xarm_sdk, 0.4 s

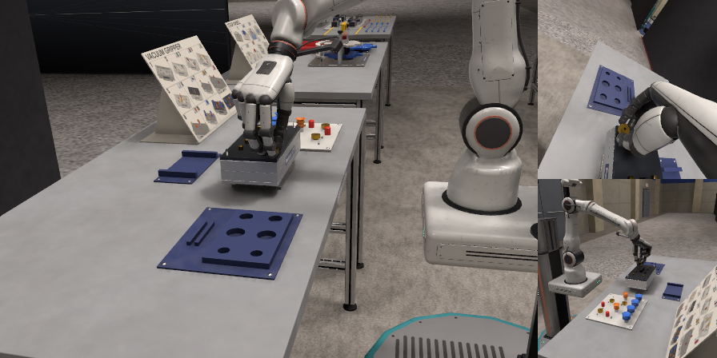R 515 133 109, 0 2 -100, 36 93 2, 16, tips 21 46 177, 33 84 178, 8 84 177, -15 61 79, -31 59 72. Base. Camera 251 1203 468, 23 -90 -37, -97 -23 -4
arm.set_servo_cartesian([515.0, 132.5, 109.5, 178.8, -0.3, 159.2])
arm.set_gripper_position(101)
arm.move_thumb(21.0, 46.4, 176.7)
arm.move_index(33.5, 83.9, 177.7)
arm.move_middle(8.3, 83.9, 177.2)
arm.move_ring(-14.6, 61.2, 79.4)
arm.move_little(-31.1, 59.3, 72.4)
base.move(0.0, 0.0, 0.0)

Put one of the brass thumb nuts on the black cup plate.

arm.set_servo_cartesian([515.4, 132.7, 108.0, 178.8, -0.3, 159.2])
arm.set_gripper_position(141)
arm.move_thumb(20.9, 42.8, 176.9)
arm.move_index(33.7, 87.9, 178.0)
arm.move_middle(8.3, 88.0, 177.3)
arm.move_ring(-14.2, 61.1, 79.6)
arm.move_little(-30.4, 59.2, 72.4)
base.move(0.2, -0.1, 0.0)
